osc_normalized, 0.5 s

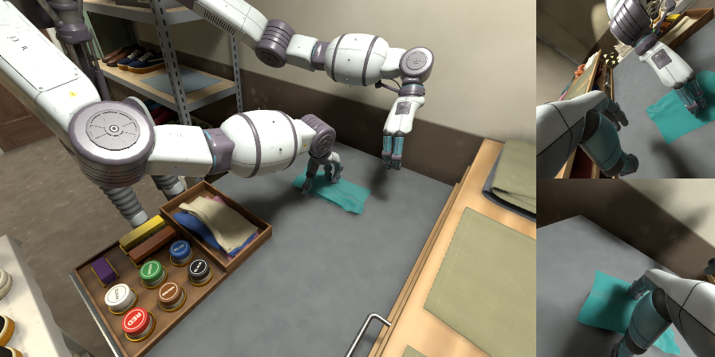R 615 236 30, -4 -13 -99, 29 95 -13, 119, tips 22 -14 152, 30 128 154, 6 128 155. L 806 322 155, 22 0 -98, 2 100 1, 61, tips 21 -17 153, 30 -99 155, 6 -99 155. Base. Camera 804 -412 606, -39 66 -64, 87 50 -2

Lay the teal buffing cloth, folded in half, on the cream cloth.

[0.030, 0.147, -0.013, -0.003, 0.016, 0.012, -1.00, 0.000, 0.000, 0.000, 0.000, 0.000, 0.000, -0.002, 0.019, -0.003, 0.000, 0.000, 0.000, 0.000, 0.000, 0.000, -0.04, 0.000, 0.000, 0.000, 0.000, 0.000, 0.000, 0.000, 0.000, 0.000, 0.000, 0.000, 0.000]
